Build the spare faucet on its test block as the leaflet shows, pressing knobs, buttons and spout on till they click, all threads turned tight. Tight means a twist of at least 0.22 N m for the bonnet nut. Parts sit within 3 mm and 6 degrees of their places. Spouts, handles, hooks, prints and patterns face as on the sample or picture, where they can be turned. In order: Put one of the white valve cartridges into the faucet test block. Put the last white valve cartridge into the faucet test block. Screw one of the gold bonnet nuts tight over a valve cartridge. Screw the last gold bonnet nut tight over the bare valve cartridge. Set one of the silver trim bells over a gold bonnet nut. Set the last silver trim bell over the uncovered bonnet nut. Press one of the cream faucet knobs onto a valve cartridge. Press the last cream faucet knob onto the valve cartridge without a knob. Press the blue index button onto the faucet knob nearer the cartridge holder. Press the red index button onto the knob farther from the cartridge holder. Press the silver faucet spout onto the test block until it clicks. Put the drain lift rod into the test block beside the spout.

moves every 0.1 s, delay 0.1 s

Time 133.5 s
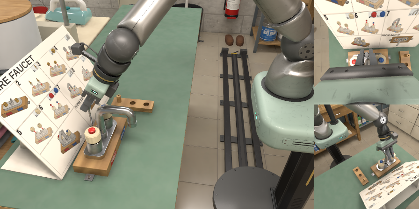C538 R449623402447584510518500598014e542525442

R500512500
R500510500
R500510500
R500511500
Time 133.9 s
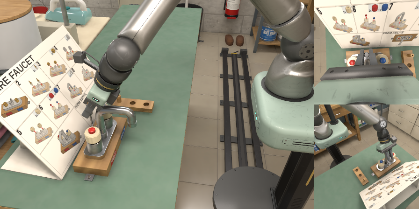C538 R449628402447584510518500598014e540527440

R500507500
R500502500
hold
R500500500
R500500500500500500510
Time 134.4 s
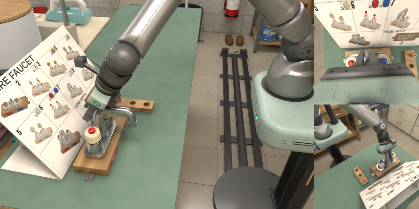C538 R449630402447584510518500598014e539528440

R500500500500500500508
hold
hold
R501499500
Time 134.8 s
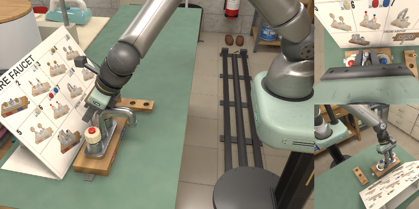C538 R449630402447584510518500598022e539528440

R504494499
R507486499e508492505
R508475499500500501500e513487507
R508466500500500501540
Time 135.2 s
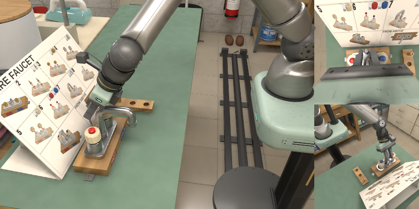C538 R452624401447584510518500598022e543524442

R511459501500500501540
R513457502500500502540
R517457505501500502540
R521459506501500501533
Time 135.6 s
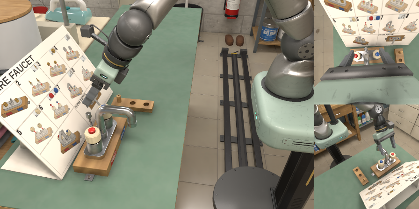C538 R458605402444583510517500598102e555514443

R522465508500501501500
R522472508
R517484506500500501500
R511494504
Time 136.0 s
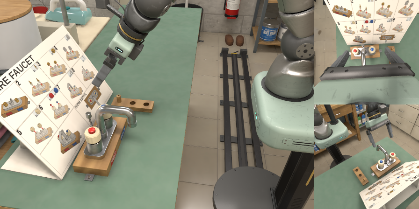C538 R467593405443581510518500598110e569507444

R505500502
hold
hold
hold
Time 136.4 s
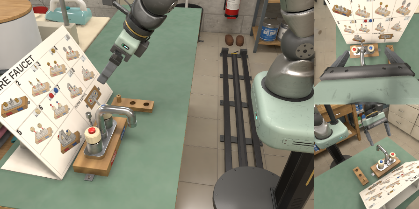C538 R468593406443581510518500598110e571506444

hold
hold
hold
hold
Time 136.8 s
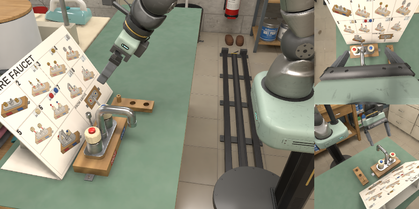C538 R468593406443581510518500598110e570506444

hold
hold
hold
hold
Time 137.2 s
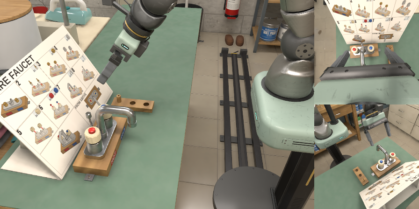C538 R468593406443581510518500598110e570506444

done
